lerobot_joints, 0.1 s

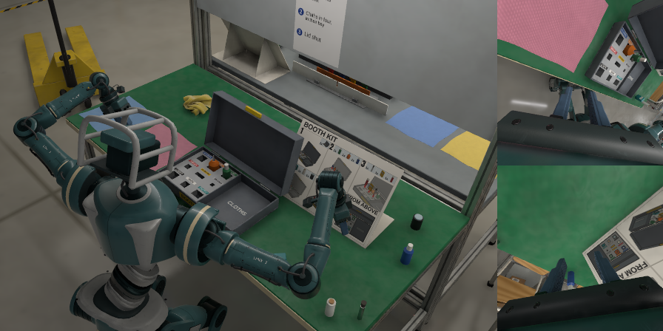R joints 113 95 -88 107 -100 105 -123, 353 -546 945, 19 -22 -96, 77 64 1, 53. L joints 139 75 -119 99 -49 94 -152, 392 330 993, 0 -47 -88, 1 -88 47, 30. Torso joints 245. Base. Camera -728 -761 2094, 68 35 -65, 46 -89 1
{"right_j1.pos": 112.9, "right_j2.pos": 95.2, "right_j3.pos": -87.9, "right_j4.pos": 106.7, "right_j5.pos": -100.2, "right_j6.pos": 105.4, "right_j7.pos": -122.6, "right_grip.pos": 48, "left_j1.pos": 138.7, "left_j2.pos": 74.8, "left_j3.pos": -118.9, "left_j4.pos": 99.1, "left_j5.pos": -49.4, "left_j6.pos": 94.1, "left_j7.pos": -151.7, "left_grip.pos": 27, "t1.pos": 245.4, "forward.pos": 0.0, "left.pos": 0.0, "turn_left.pos": 0.0}

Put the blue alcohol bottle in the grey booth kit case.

{"right_j1.pos": 110.8, "right_j2.pos": 94.9, "right_j3.pos": -87.9, "right_j4.pos": 99.5, "right_j5.pos": -103.8, "right_j6.pos": 101.1, "right_j7.pos": -128.5, "right_grip.pos": 48, "left_j1.pos": 138.7, "left_j2.pos": 74.8, "left_j3.pos": -119.0, "left_j4.pos": 99.1, "left_j5.pos": -49.4, "left_j6.pos": 94.2, "left_j7.pos": -151.7, "left_grip.pos": 27, "t1.pos": 245.4, "forward.pos": -0.1, "left.pos": 0.3, "turn_left.pos": 0.0}
